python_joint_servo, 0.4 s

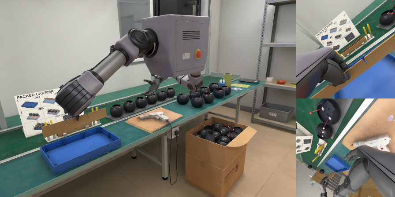R joints 16 25 95 90 -100 107, 477 -184 247, -6 98 18, 0 18 -98, 88, tips 15 -5 124, 25 98 125, 5 98 126, -15 98 122, -38 95 107. L joints -32 62 132 23 -54 46, 379 392 203, 0 0 -100, -100 0 0, 0, tips 15 -39 124, 21 -53 126, 5 -52 125, -12 -43 55, -28 -40 51. Torso joints 540. Base. Camera -641 746 605, 72 -62 -29, -66 -75 -4
right.servo_j([0.273, 0.432, 1.653, 1.576, -1.737, 1.863])
right.gripper.move(0.088)
right.move_thumb(0.015, -0.005, 0.124)
right.move_index(0.025, 0.098, 0.125)
right.move_middle(0.005, 0.098, 0.126)
right.move_ring(-0.015, 0.098, 0.122)
right.move_little(-0.038, 0.095, 0.107)
left.servo_j([-0.556, 1.079, 2.304, 0.400, -0.950, 0.805])
left.gripper.move(0.000)
left.move_thumb(0.015, -0.039, 0.124)
left.move_index(0.021, -0.053, 0.126)
left.move_middle(0.005, -0.052, 0.125)
left.move_ring(-0.012, -0.043, 0.055)
left.move_little(-0.028, -0.040, 0.051)
torso.move(0.540)
base.move(0.000, 0.000, 0.000)

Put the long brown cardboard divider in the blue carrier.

right.servo_j([0.272, 0.436, 1.654, 1.579, -1.737, 1.863])
right.move_little(-0.038, 0.096, 0.106)
left.servo_j([-0.519, 0.925, 2.262, 0.381, -0.951, 0.652])
left.gripper.move(0.001)
left.move_thumb(0.017, -0.054, 0.118)
left.move_index(0.020, -0.044, 0.122)
left.move_middle(0.005, -0.046, 0.122)
left.move_ring(-0.012, -0.043, 0.056)
left.move_little(-0.027, -0.040, 0.050)
